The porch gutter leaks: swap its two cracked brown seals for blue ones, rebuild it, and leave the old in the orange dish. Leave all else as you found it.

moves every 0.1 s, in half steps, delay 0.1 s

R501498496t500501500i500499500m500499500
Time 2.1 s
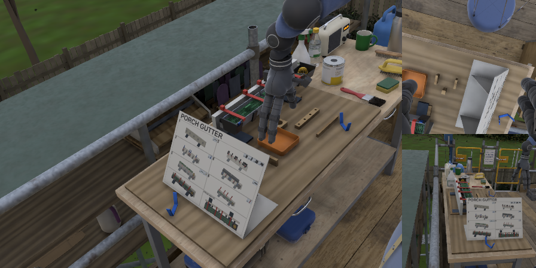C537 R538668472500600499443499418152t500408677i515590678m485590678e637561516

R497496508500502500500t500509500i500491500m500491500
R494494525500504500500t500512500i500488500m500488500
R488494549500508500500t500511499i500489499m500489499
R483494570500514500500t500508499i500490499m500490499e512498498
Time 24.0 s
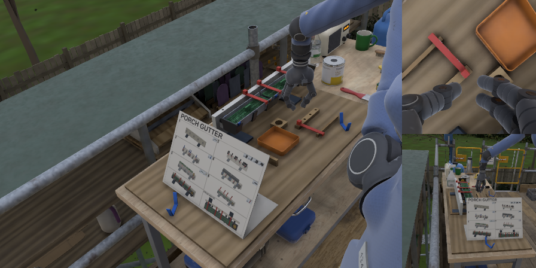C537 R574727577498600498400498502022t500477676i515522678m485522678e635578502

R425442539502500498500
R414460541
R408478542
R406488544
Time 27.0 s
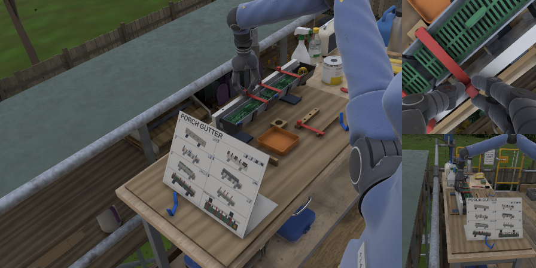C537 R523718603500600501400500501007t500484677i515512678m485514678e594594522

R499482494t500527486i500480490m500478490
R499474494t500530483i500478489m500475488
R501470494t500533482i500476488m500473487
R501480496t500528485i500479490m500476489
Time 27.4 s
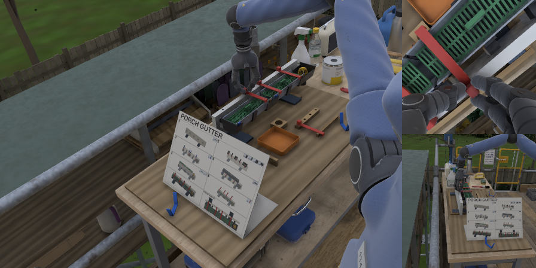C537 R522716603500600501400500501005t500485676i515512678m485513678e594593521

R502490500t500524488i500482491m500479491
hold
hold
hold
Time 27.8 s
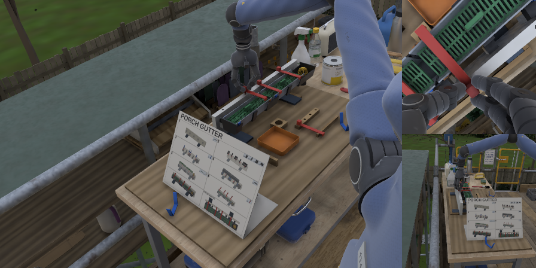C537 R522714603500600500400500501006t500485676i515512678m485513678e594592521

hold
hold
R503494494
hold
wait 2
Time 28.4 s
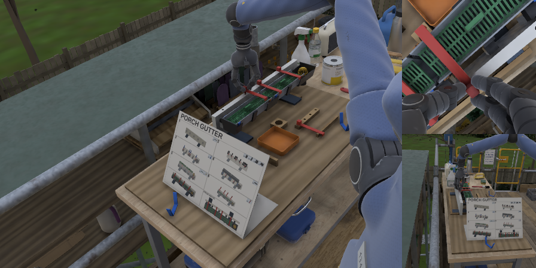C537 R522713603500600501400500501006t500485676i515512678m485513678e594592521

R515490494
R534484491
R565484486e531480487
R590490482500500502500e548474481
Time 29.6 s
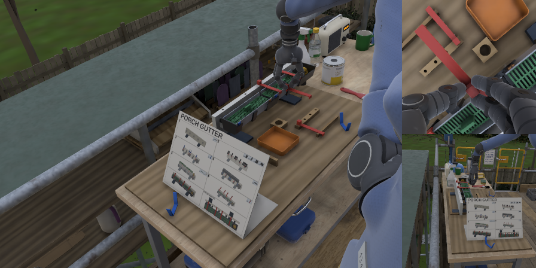C537 R570712595498600500400498500005t500485676i515512678m485513678e625577506

R588554484t500526487i500480490
R575570486t500524488i500481491m500479490
R555586489500498500500t500526487i500480490m500478490
R536590492t500529485i500477489m500475488
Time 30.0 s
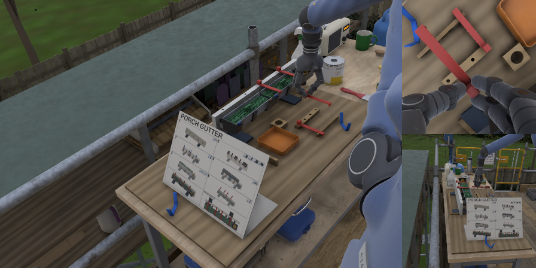C537 R589724592497600499400497500005t500485676i515512678m485513678e636580503

R517574495t500532482i500475487m500473486
R507552497t500533481i500473486m500471485
R503524496m500471486
Rt500531483i500475487m500473487
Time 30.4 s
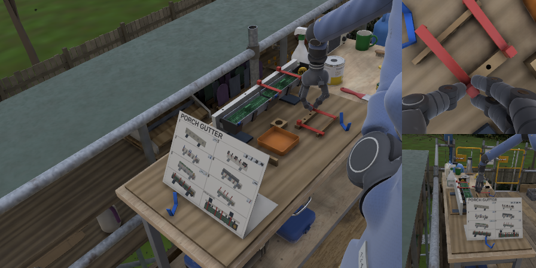C537 R594741592496600499400496499005t500485676i515512678m485513678e637589508

Rt500526487i500479490m500477490
R500496498t500523489i500481491m500479491
hold
hold
R500498498
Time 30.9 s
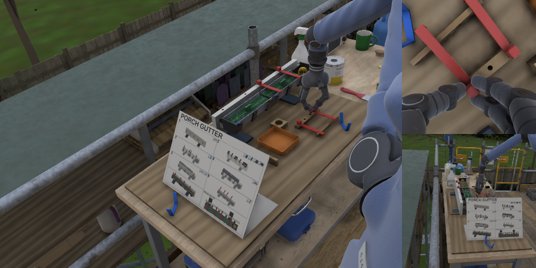C537 R594742592497600499400497499006t500485676i515512678m485513678e637589508

R500498500
hold
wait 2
R501500496
R501504496
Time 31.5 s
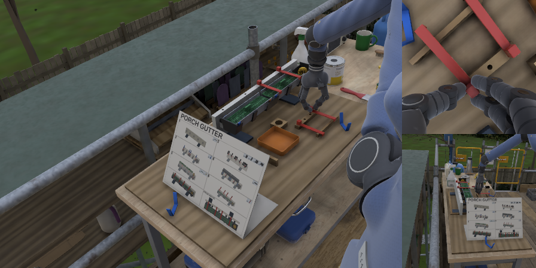C537 R594742592497600499400497499006t500485676i515512678m485513678e637589508

R500508498
R500510498
R500512498
R500512498t500518492i500485494m500484493
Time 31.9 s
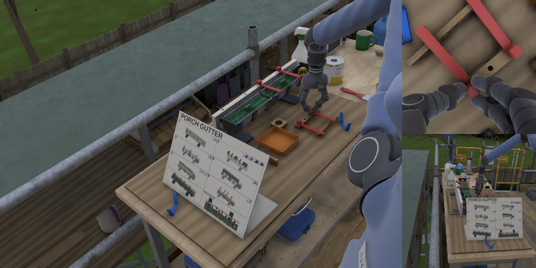C537 R594744592497600499400497499006t500485676i515512678m485513678e637591509

R502510498t500506498i500495498m500494498
R502506498t500499500i500501500m500501500
Rt500498500i500502500m500502500
Rt500497500i500503500m500503500
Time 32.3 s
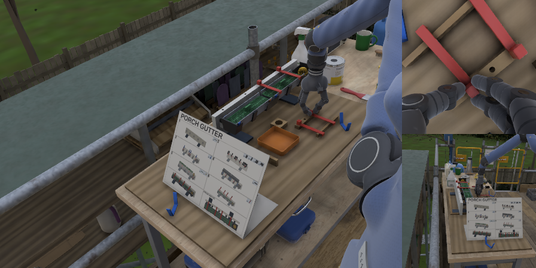C537 R594747592496600499400496499008t500483677i515513678m485514678e637592510

R503498496t500497500i500504500m500504500
Rt500494500i500507500m500507500
Rt500496500m500505500
Rt500498500
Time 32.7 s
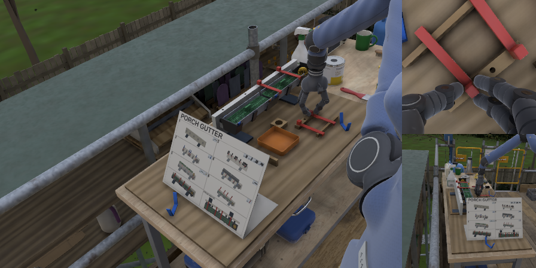C537 R594747592497600499400497499017t500479677i515518678m485519678e637592510

R500494498
R500482498
R501464496500502500500t500496500i500504500m500504500
R497440495500506500500t500488500i500512500m500512500
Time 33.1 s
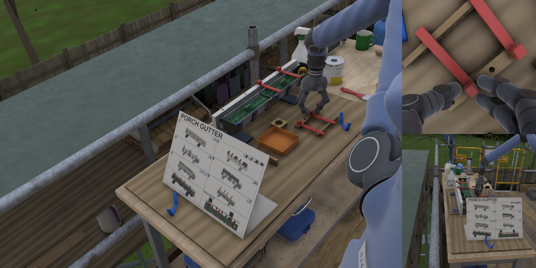C537 R594747592497600499400497499022t500477677i515522678m485522678e637592509

R489422494500510500500t500480500i500520500m500520500
R475414490500518500500t500476500i500525500m500525500
R459414487500524498500t500482500i500519500
R442424483498526498500
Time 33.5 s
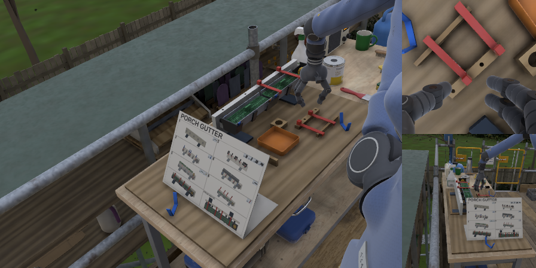C537 R591731591497600500400497507060t500458677i515540678m485540679e638584505

R429436478498524500500
R417452474498524500500
R413464472500526500500
R407476471500526500500
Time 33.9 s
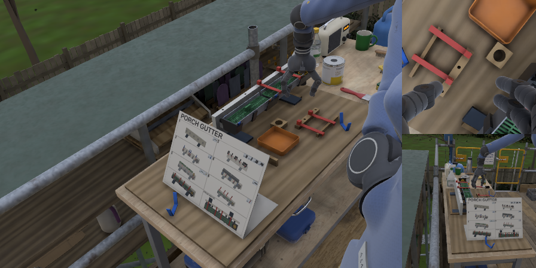C537 R578718587498600500403498524080t500448677i515550678m485550679e636580503

R407484471498526500500
R405492473498526500500e454528537
R405496473500526500500
R405496471500526500500
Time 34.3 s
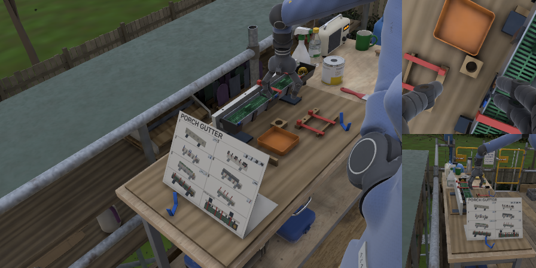C537 R555714581498600500411499545080t500448677i515551678m485550678e630583508

R408498469500524500500
R405498471500524500500
R407498471500524500500
R409500473500522500500
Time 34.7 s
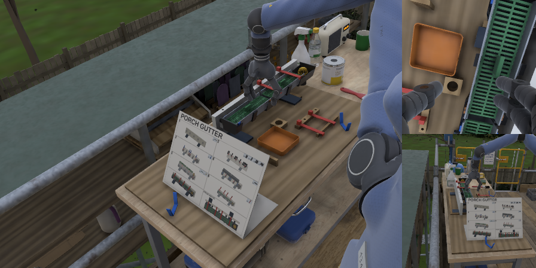C537 R534714575499600500421499561080t500448677i515551678m485550678e621590514

R417502474500516500500
R440504480500510500500
R466506486500506500500
R487502494
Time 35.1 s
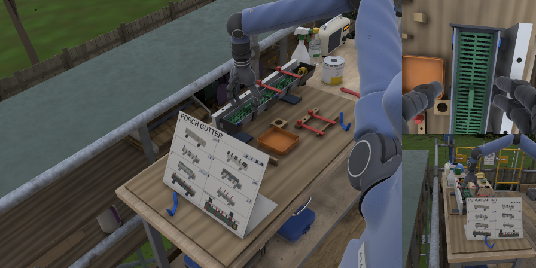C537 R517716571500600500429500571080t500448677i515551678m485550678e612597521

R499500496
hold
hold
hold
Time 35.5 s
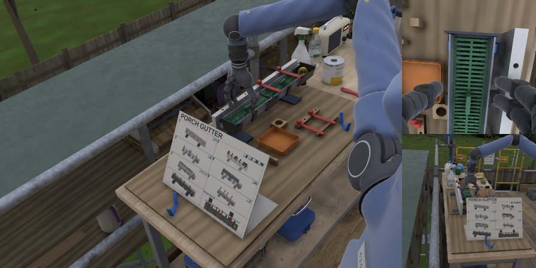C537 R515716570500600500430499572080t500448677i515551678m485550678e610599522

hold
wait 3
R503508496
R503520496
R502526498
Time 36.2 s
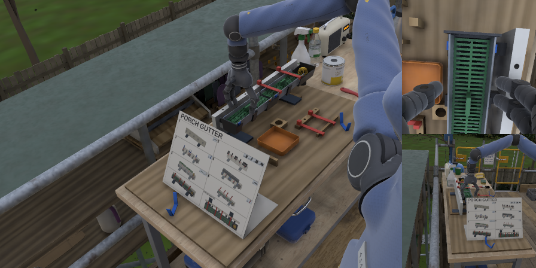C537 R515717570499600500430499572080t500448677i515551678m485550678e610599522

R502522498t500504500i500496500m500496500
R503516496t500505500i500495500
R503508496t500511499i500492499m500492499
R502502498t500525495i500481497m500481497
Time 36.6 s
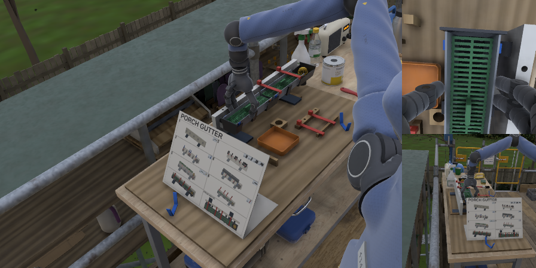C537 R515723570500600500430499572074t500452677i515548678m485548678e610602523

R502500498t500538488i500470493m500469493
Rt500541486i500467492m500467492
Rt500543485i500464491m500464491
hold
hold
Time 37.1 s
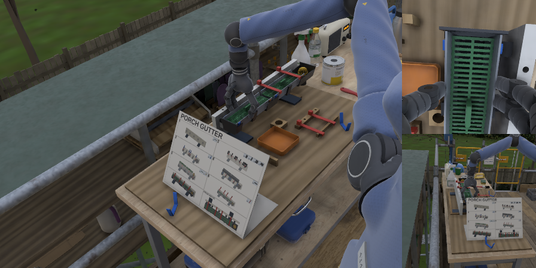C537 R515723570499600500430499571067t500456676i515545677m485545678e610602523

R502480498
R502458498
R509434506e492464487
R516420513e486434475
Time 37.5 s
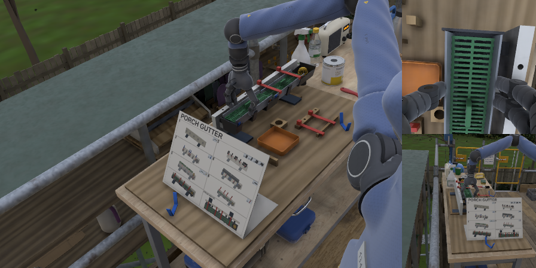C537 R515718570499600500430499571067t500456676i515545677m485545678e611600522

R531426533e488440476
R548444554e494468487
R562470571e499492496
R568486578e496502501
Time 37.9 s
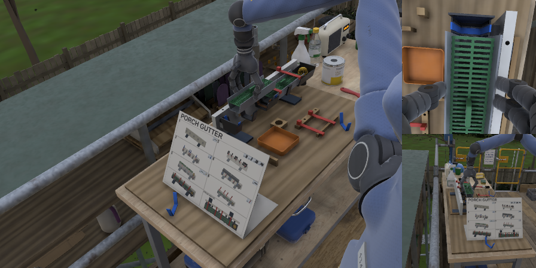C537 R523705580499600500430499571067t500456676i515545677m485545678e611588517

R568494580e489508506
R567494578e484510510
R567496576e480514511
R568496578e478518513
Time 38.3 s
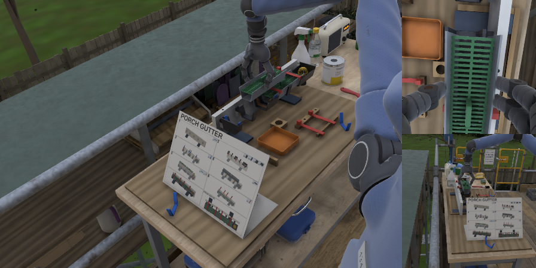C537 R536705595499600500430500571067t500456676i515545677m485545678e611587516

R568496578e471522518
R568496578e467526519
R567496576e460532522
R562498569e460538524
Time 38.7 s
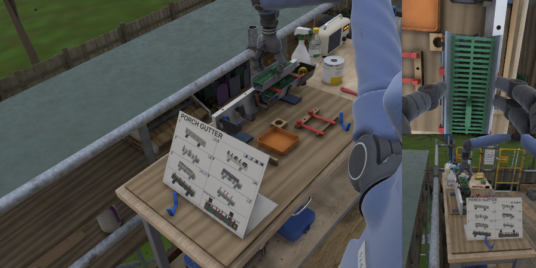C537 R552705615499600500430500571067t500456676i515545677m485545678e607589518

R545504550e464536523
R528508529e473530516
R513504510
hold
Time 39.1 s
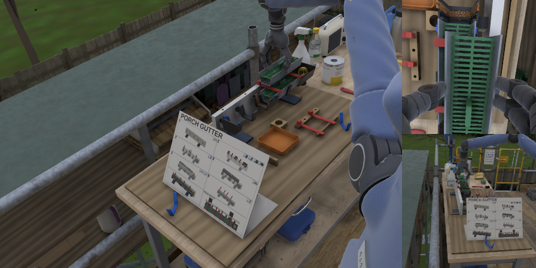C537 R561706625499600500430500571067t500456676i515545677m485545678e603593521

hold
hold
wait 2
R501496494
hold
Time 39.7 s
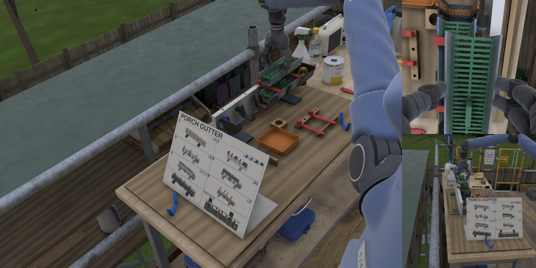C537 R561707625500600500430500571067t500456676i515545677m485545678e603594521

hold
hold
R501502496502500498500
R503510496
R503510496
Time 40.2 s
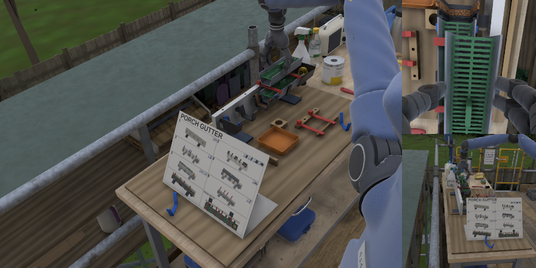C537 R560707625500600501430500571067t500456676i515545677m485545678e603594521

R503508496t500533491i500472495m500472495
Rt500511498i500490499m500490499
R501498496t500499500i500501500m500501500
Rt500498500i500502500m500502500
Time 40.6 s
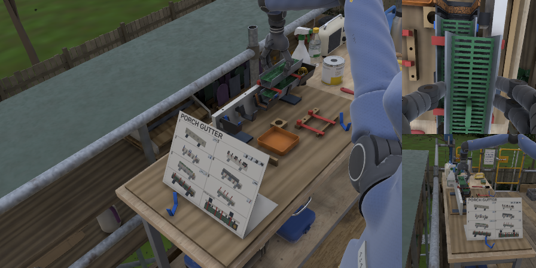C537 R561710625500600501430500571067t500456676i515546677m485546678e604595521

Rt500498500i500503500m500503500
R503498496t500497500i500504500m500504500
Rt500493500i500505500m500505500
Ri500503500m500503500
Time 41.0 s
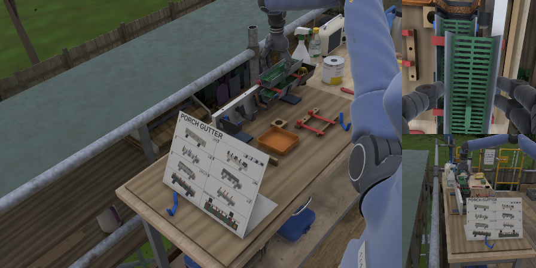C537 R560710625501600501430500571074t500452676i515549678m485549678e603595521

Rt500496500
hold
hold
R501480496
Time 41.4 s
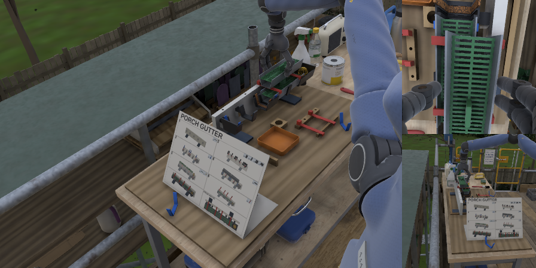C537 R561710625501600501430500571083t500446676i515552678m485552678e604595521

R499464494500500502500t500498500i500502500m500502500
R493456481497498506500
R481460465492496511500m500502500
R468470444485494516500
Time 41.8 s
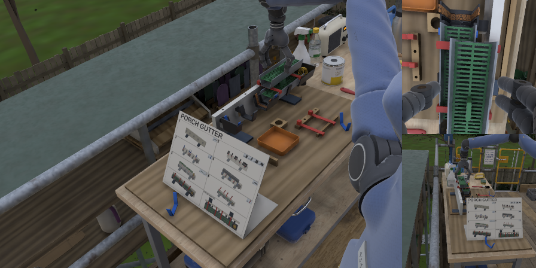C537 R559703623498600500429499571086t500445676i515553678m485553678e604592520

R457484426483492519500
R451496417480492523500
R451500415480492523500
R454508424480492523500
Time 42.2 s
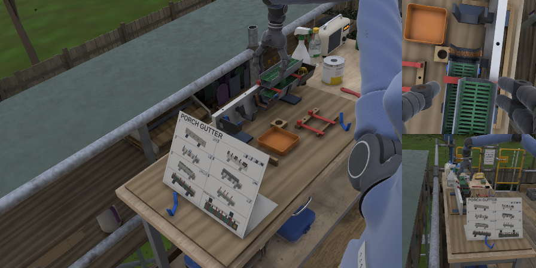C537 R549701607484598487426497567086t500445676i515553678m485553678e613591518

R458520432480492521500e514538512
R469546451483492519500
R483566467483492518500
R493564483488494514500
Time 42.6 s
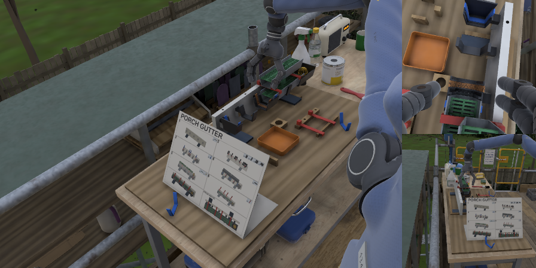C537 R541708595471592474423494563086t500444676i515553678m485554678e621597518

R499546492493498507500
R501520494497500504500
hold
hold
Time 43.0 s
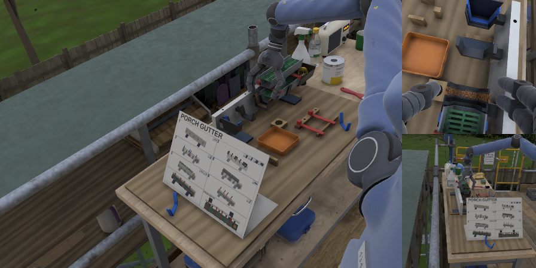C537 R540716594467589469422493562086t500444676i515553678m485554678e622606521

hold
R502498498
hold
R502498498
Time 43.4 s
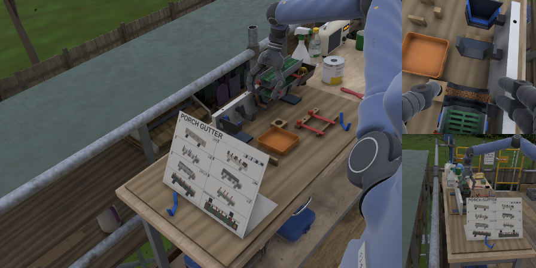C537 R540716594467589469422493562086t500444676i515553678m485554678e622606521

R504498499
hold
hold
hold
R501506496
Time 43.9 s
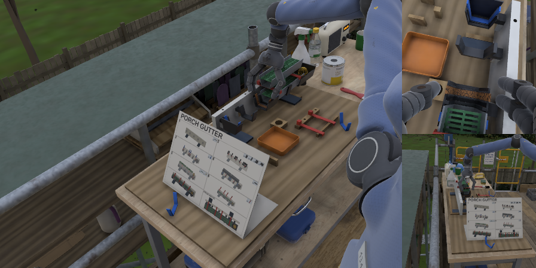C537 R540717594467589469422493562086t500444676i515553678m485554678e622606521

R501516496
R501520496
R501514496
R501508496
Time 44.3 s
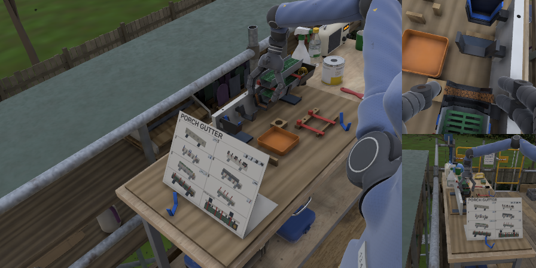C537 R540720594467589469422493562086t500444676i515553678m485554678e622608522

R503504496t500505500i500496500m500496500
R502500498t500504500i500497500m500498500
Rt500506500i500495500m500496500
Rt500506500i500495500m500495500
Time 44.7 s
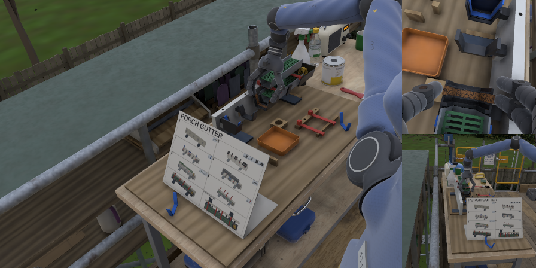C537 R540722594467589469422493562081t500448676i515551678m485552678e622609522

hold
Rt500505500i500496500m500494500
Ri500498500m500495500
Rt500503500m500496500
Rt500502500i500501500
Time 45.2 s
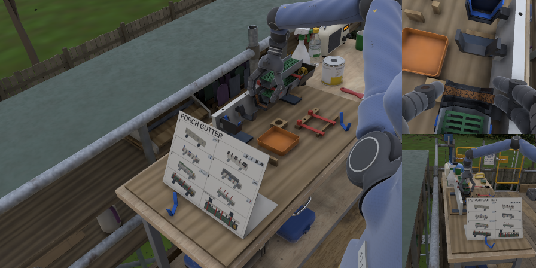C537 R540722594467589469422493562076t500450676i515546678m485551678e622609522

Rm500497500
Rt500502500
R501496496
Rt500501500i500501500
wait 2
R501484496
R501470496m500498500
R501452496
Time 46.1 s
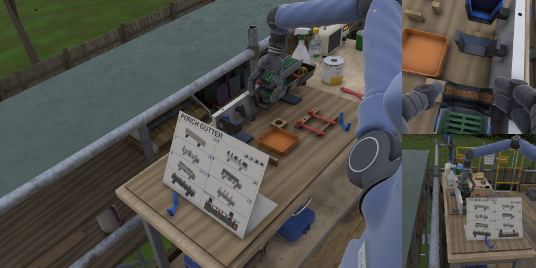C537 R540721594467589469422493562077t500449676i515547678m485551678e622608522

R501442494
R507446481
R514456464
R525470435m500498500e539462472
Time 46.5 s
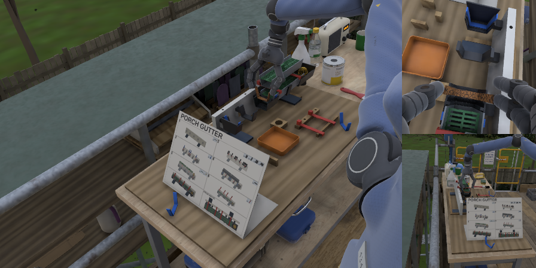C537 R540711592467589469422493562076t500450676i515547678m485550678e623603520

R533484410e563462460
R539494395500500500500
R538506393t500501500
R534532402
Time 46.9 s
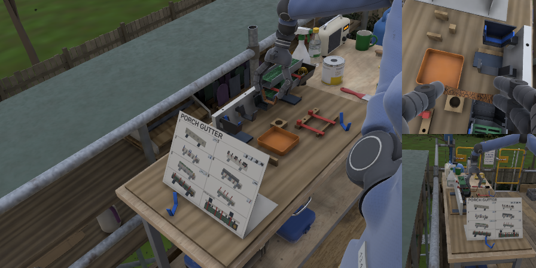C537 R546707575467589470422493562075t500450676i515547678m485549678e639595510

R530558416
R522580439
R515590460i500501500
R507578479i500500501
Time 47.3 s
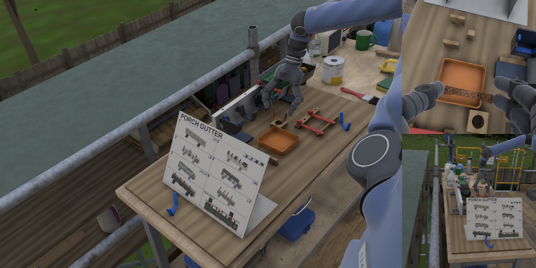C537 R552718558467589470422492562075t500450676i515547678m485549678e653599504

R504554490t500501500
R503526496
R500506498
hold
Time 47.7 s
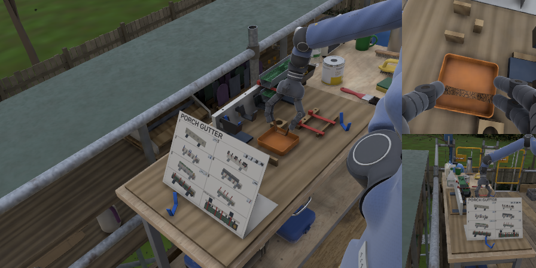C537 R553732556467589469422493562075t500451676i515547678m485549678e654605506

Rt500499500i500501500
R500500498t500501500i500500499
R500514498
R500526498t500501500i500501500
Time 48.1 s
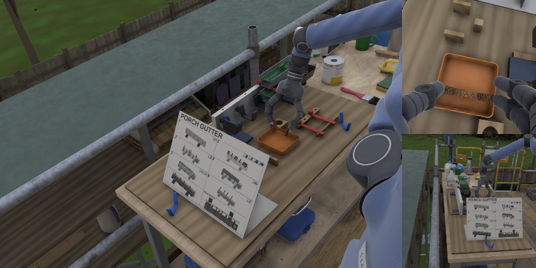C537 R553732556467589469422493562075t500450676i515547678m485549678e654605506

R503532496i500500501
R503530496
R502522498i500499500
R500512498
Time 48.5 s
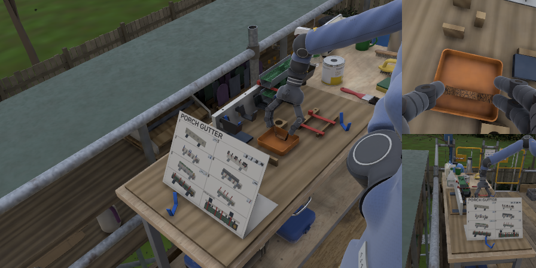C537 R553739555467589469422493562075t500451677i515547679m485549678e652608508

R501504496t500499500i500502499m500501500
R503500496t500495500i500506500m500504500
R502500498t500493500i500508500m500505500
Rm500505500
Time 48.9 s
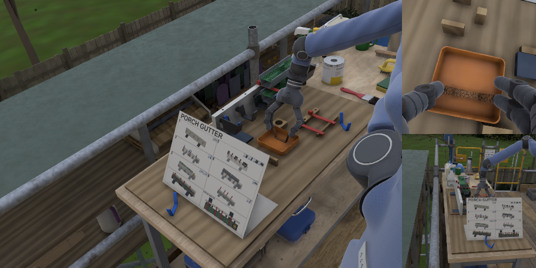C537 R553741556467589469422493562078t500449677i515549678m485551678e652609509

Rm500503500
hold
R501492496
R501478496500498500500
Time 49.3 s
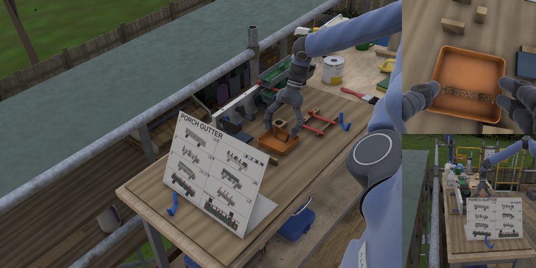C537 R553741556467589469422493562088t500444677i515555678m485555678e652609509

R500460498500496500500t500499500i500501500m500501500
R500432498500492500500
R497408493500486500500
R493394491500482500500
